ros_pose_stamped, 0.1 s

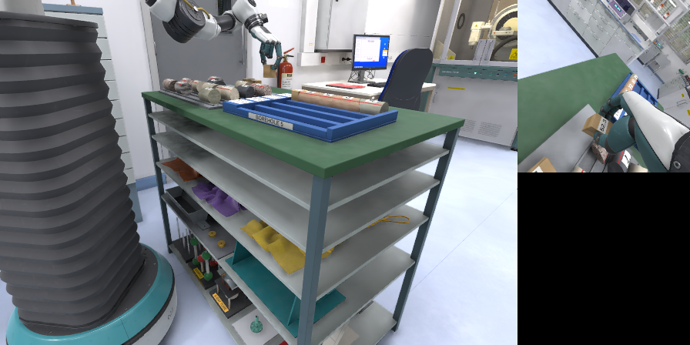R 405 -623 998, -1 0 -100, -48 -87 0, 24, tips 15 27 124, 24 66 125, 7 66 125, -10 42 56, -22 42 51. Base. Camera -721 -705 1060, 91 10 -41, 11 -99 1
pose: {position: {x: 0.4045, y: -0.6233, z: 0.9980}, orientation: {x: 0.968, y: -0.250, z: -0.003, w: 0.000}}
gripper: {position: 0.0241}
thumb: {thumb_x: 0.0152, thumb_y: 0.0267, thumb_z: 0.1238}
index: {index_x: 0.0240, index_y: 0.0656, index_z: 0.1250}
middle: {middle_x: 0.0066, middle_y: 0.0660, middle_z: 0.1248}
ring: {ring_x: -0.0097, ring_y: 0.0422, ring_z: 0.0561}
little: {little_x: -0.0219, little_y: 0.0416, little_z: 0.0511}
base: {forward: 0.0000, left: 0.0000, turn_left: 0.000}

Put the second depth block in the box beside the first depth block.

pose: {position: {x: 0.4051, y: -0.6233, z: 0.9979}, orientation: {x: 0.968, y: -0.250, z: -0.003, w: 0.001}}
gripper: {position: 0.0095}
thumb: {thumb_x: 0.0192, thumb_y: 0.0588, thumb_z: 0.1111}
index: {index_x: 0.0213, index_y: 0.0487, index_z: 0.1189}
middle: {middle_x: 0.0055, middle_y: 0.0498, middle_z: 0.1176}
ring: {ring_x: -0.0099, ring_y: 0.0415, ring_z: 0.0563}
little: {little_x: -0.0212, little_y: 0.0408, little_z: 0.0519}
base: {forward: -0.0009, left: 0.0000, turn_left: -0.004}
